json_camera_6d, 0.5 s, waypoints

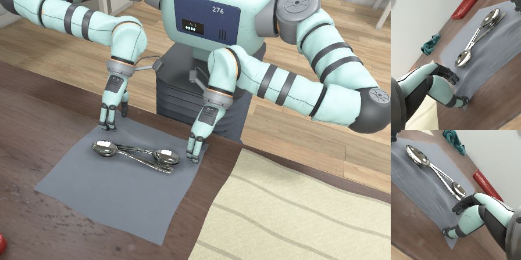R -191 -23 724, -9 71 70, -37 63 -69, 42, tips 12 10 105, 18 64 105, 4 65 105. L 6 45 682, -9 71 69, 37 -62 69, 40, tips 12 -13 104, 18 -66 105, 4 -66 105. Base. Camera 519, 9 -71 -70
{"right": {"position": [-0.191, -0.023, 0.724], "rotation": [0.927, 0.315, -0.205, -0.365, 0.627, -0.688], "gripper": 0.042, "thumb": [0.012, 0.010, 0.105], "index": [0.018, 0.064, 0.105], "middle": [0.004, 0.065, 0.105]}, "left": {"position": [0.006, 0.045, 0.682], "rotation": [-0.924, -0.322, 0.205, 0.370, -0.622, 0.690], "gripper": 0.040, "thumb": [0.012, -0.013, 0.104], "index": [0.018, -0.066, 0.105], "middle": [0.004, -0.066, 0.105]}, "base": [0.000, 0.000, 0.000]}

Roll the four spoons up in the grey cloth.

{"right": {"position": [-0.194, -0.018, 0.723], "rotation": [0.927, 0.315, -0.205, -0.365, 0.627, -0.688], "gripper": 0.019, "thumb": [0.013, 0.016, 0.105], "index": [0.018, 0.057, 0.105], "middle": [0.003, 0.058, 0.105]}, "left": {"position": [0.003, 0.049, 0.680], "rotation": [-0.924, -0.322, 0.205, 0.370, -0.625, 0.687], "gripper": 0.027, "thumb": [0.012, -0.019, 0.104], "index": [0.018, -0.058, 0.105], "middle": [0.004, -0.058, 0.105]}, "base": [0.000, 0.000, 0.000]}
